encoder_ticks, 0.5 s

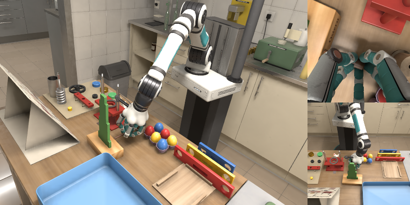R joints -28 40 85 -23 57 -113, 641 222 41, 17 -29 -94, -88 39 -27, 16, tips 0 -16 146, 14 -4 147, 10 13 147, -9 12 147, -16 -4 147. Torso joints 629. Base. Camera 1022 882 657, -52 -68 -52, -83 56 9
1724,2507,3010,1783,2693,761,16,0,-16,146,14,-4,147,10,13,147,-9,12,147,-16,-4,147,629,0,0,2048

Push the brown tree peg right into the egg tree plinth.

1741,2586,2850,1875,2884,667,1,1,-8,142,4,1,141,0,1,138,-1,2,140,-4,-1,140,629,0,0,2048
